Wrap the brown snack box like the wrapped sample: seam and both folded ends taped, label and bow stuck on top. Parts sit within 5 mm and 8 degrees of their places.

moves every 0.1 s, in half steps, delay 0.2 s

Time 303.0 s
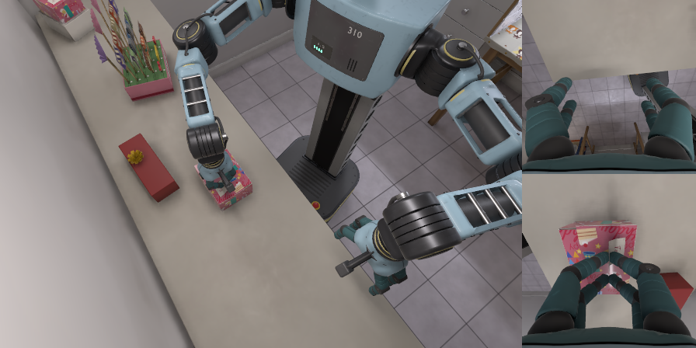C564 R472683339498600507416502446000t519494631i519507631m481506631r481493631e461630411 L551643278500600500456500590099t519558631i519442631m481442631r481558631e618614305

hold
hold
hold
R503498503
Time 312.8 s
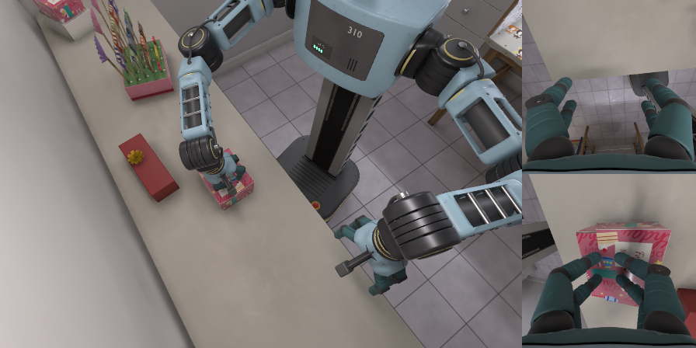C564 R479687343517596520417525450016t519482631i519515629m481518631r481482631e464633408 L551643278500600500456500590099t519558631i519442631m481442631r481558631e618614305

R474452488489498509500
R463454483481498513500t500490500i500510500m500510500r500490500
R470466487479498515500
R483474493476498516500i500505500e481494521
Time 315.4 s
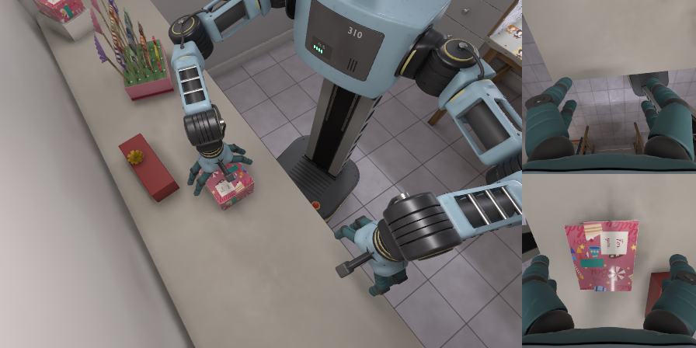C564 R473681343501600501416501446112t519418622i519582622m481583621r481417621e457631418 L551643277500600500456500590099t519558631i519442631m481442631r481558631e618614305

R502538509i500498501
R501536504i500499500m500497502r500502502
R501534504t500501501i500499501m500499501r500500501
R499532502i500499500
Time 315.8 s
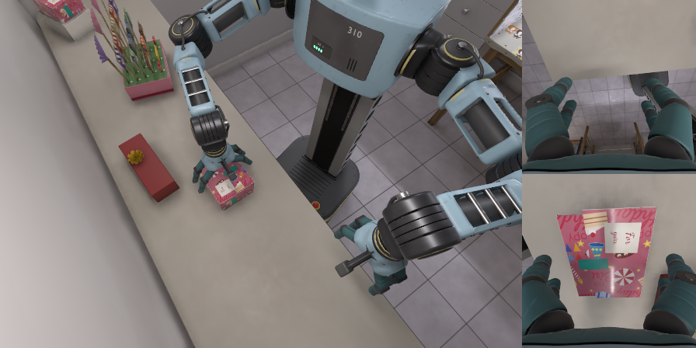C564 R473688346500600500416500446112t519420622i519580623m481580623r481421622e456634421 L551643278500600500456500590099t519558631i519442631m481442631r481558631e618614305

R499526502
R499516502
hold
hold
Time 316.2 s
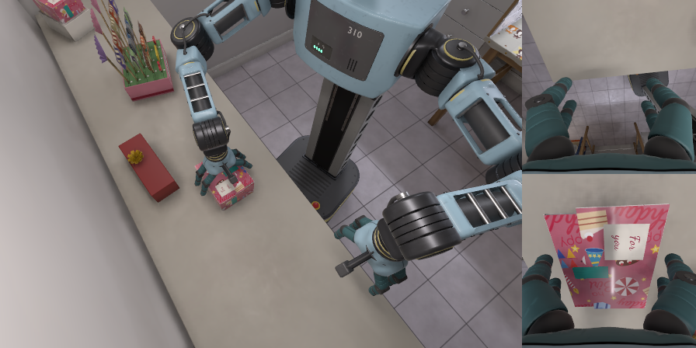C564 R473693346500600500416500446112t519421623i519579623m481579623r481421623e457636421 L551643278500600500456500590099t519558631i519442631m481442631r481558631e618614305

Rt500514508i500490507m500487508r500514508
hold
Rt500514507i500490507m500487507r500514507
Rt500499499i500488504m500496501r500511503
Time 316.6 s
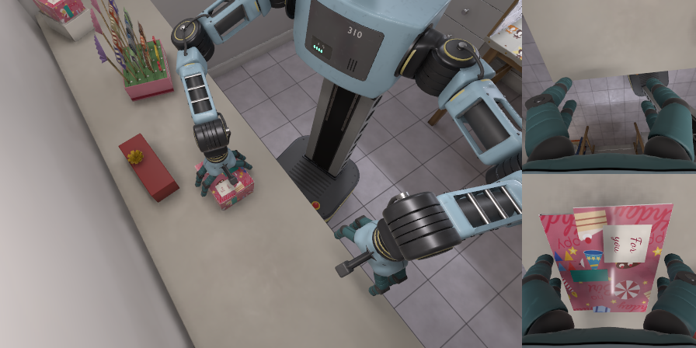C564 R473694346500600500416500446112t519423625i519577624m481577625r481423625e457637421 L551643277500600500456500590099t519558631i519442631m481442631r481558631e618614305

Ri500494502m500500499r500504501
Rt500503501m500493503r500502501
Rt500509503i500492503m500489504r500507503
Rt500509504m500489505
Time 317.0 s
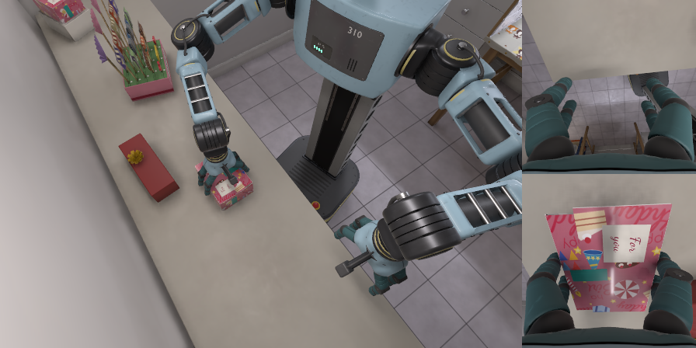C564 R473694346500600500416500446112t519430629i519567630m481570629r481435630e457637421 L551643277500600500456500590099t519558631i519442631m481442631r481558631e618614305

Ri500492503m500490504r500508503
Rt500504502i500492503m500490504
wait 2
Rt500502501i500496502m500495502r500504502
Rt500501500i500501500m500501500r500501500
Rt500498499i500502499m500502498r500498499
Rt500496498i500504498m500504497r500496498
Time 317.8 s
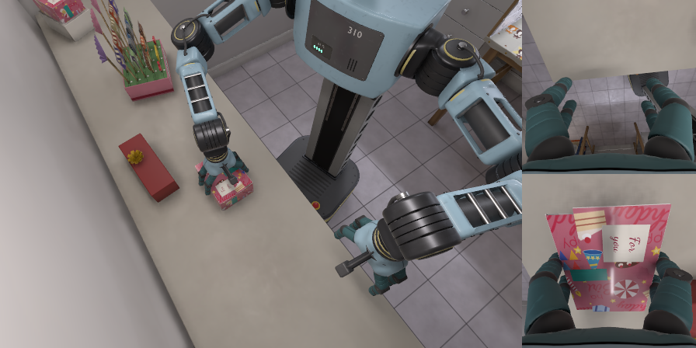C564 R473694346500600500416500446112t519433630i519567630m481569630r481434631e457637421 L551643278500600500456500590099t519558631i519442631m481442631r481558631e618614305

Rt500492496i500508496m500507495r500491496
Rt500493496i500507496m500508495r500492496
Rt500496498i500504497m500503498r500495497
Ri500501500m500499501
R501492502i500499501
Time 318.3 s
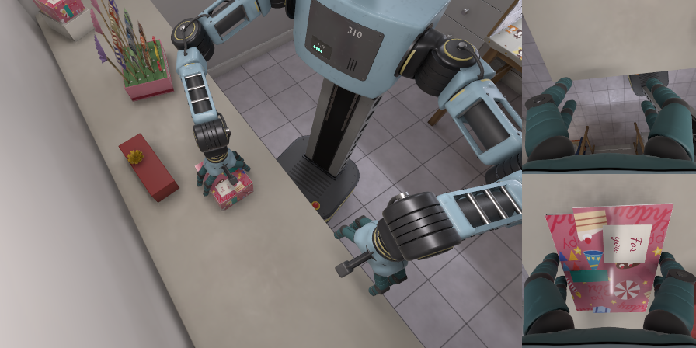C564 R473694346500600500416500446112t519426627i519574627m481575626r481427628e457637421 L551643277500600500456500590099t519558631i519442631m481442631r481558631e618614305

R501478502t500501500i500499501
R499456502
R499432504
R499432504
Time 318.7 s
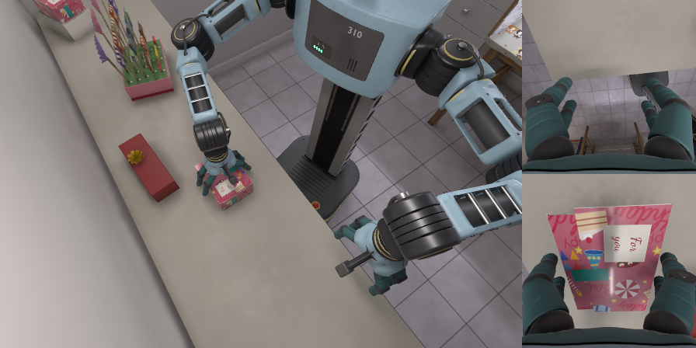C564 R473693346500600500416500446112t519425626i519575627m481575626r481426626e457636421 L551643278500600500456500590099t519558631i519442631m481442631r481558631e618614305

R501452504
hold
hold
R499498502
